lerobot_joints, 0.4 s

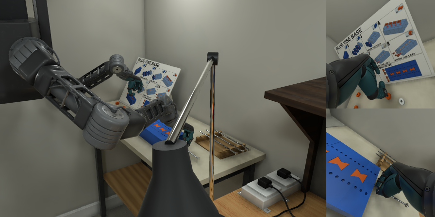R joints 41 58 -62 106 35 -56 51, 555 -267 28, 0 0 -100, 100 6 0, 3, tips 15 38 125, 24 55 125, 6 56 125, -10 43 56. L joints 22 21 -30 115 -7 -102 56, 537 199 120, 7 5 -100, -86 -50 -9, 14, tips 18 -27 106, 17 -68 107, 6 -43 75, -10 -40 66. Torso joints 427. Base. Camera -1 -1218 595, 42 84 -34, 90 -44 0
{"right_j1.pos": 41.5, "right_j2.pos": 57.6, "right_j3.pos": -62.0, "right_j4.pos": 105.7, "right_j5.pos": 34.5, "right_j6.pos": -56.0, "right_j7.pos": 50.6, "right_grip.pos": 3, "right_thumb_x.pos": 15.0, "right_thumb_y.pos": 37.9, "right_thumb_z.pos": 124.7, "right_index_x.pos": 23.9, "right_index_y.pos": 55.4, "right_index_z.pos": 125.3, "right_middle_x.pos": 6.0, "right_middle_y.pos": 56.0, "right_middle_z.pos": 124.8, "right_ring_x.pos": -10.3, "right_ring_y.pos": 42.9, "right_ring_z.pos": 56.1, "left_j1.pos": 22.1, "left_j2.pos": 20.5, "left_j3.pos": -30.0, "left_j4.pos": 115.4, "left_j5.pos": -7.5, "left_j6.pos": -102.3, "left_j7.pos": 56.4, "left_grip.pos": 14, "left_thumb_x.pos": 17.8, "left_thumb_y.pos": -26.6, "left_thumb_z.pos": 106.2, "left_index_x.pos": 17.5, "left_index_y.pos": -67.5, "left_index_z.pos": 107.3, "left_middle_x.pos": 6.2, "left_middle_y.pos": -43.4, "left_middle_z.pos": 74.7, "left_ring_x.pos": -10.2, "left_ring_y.pos": -40.4, "left_ring_z.pos": 66.4, "t1.pos": 427.5, "forward.pos": 0.0, "left.pos": 0.0, "turn_left.pos": 0.0}

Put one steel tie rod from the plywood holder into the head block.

{"right_j1.pos": 41.4, "right_j2.pos": 57.6, "right_j3.pos": -62.0, "right_j4.pos": 105.6, "right_j5.pos": 34.7, "right_j6.pos": -55.8, "right_j7.pos": 50.5, "right_grip.pos": 23, "right_thumb_x.pos": 15.0, "right_thumb_y.pos": 28.1, "right_thumb_z.pos": 124.3, "right_index_x.pos": 23.8, "right_index_y.pos": 65.3, "right_index_z.pos": 125.4, "right_middle_x.pos": 6.0, "right_middle_y.pos": 65.0, "right_middle_z.pos": 124.9, "right_ring_x.pos": -10.3, "right_ring_y.pos": 40.4, "right_ring_z.pos": 61.1, "left_j1.pos": 22.1, "left_j2.pos": 20.6, "left_j3.pos": -29.9, "left_j4.pos": 115.4, "left_j5.pos": -7.4, "left_j6.pos": -102.3, "left_j7.pos": 56.4, "left_grip.pos": 15, "left_thumb_x.pos": 17.8, "left_thumb_y.pos": -26.5, "left_thumb_z.pos": 106.2, "left_index_x.pos": 17.4, "left_index_y.pos": -67.7, "left_index_z.pos": 107.4, "left_middle_x.pos": 6.4, "left_middle_y.pos": -43.4, "left_middle_z.pos": 74.5, "left_ring_x.pos": -9.7, "left_ring_y.pos": -40.4, "left_ring_z.pos": 66.2, "t1.pos": 427.5, "forward.pos": -0.2, "left.pos": 0.0, "turn_left.pos": 0.0}
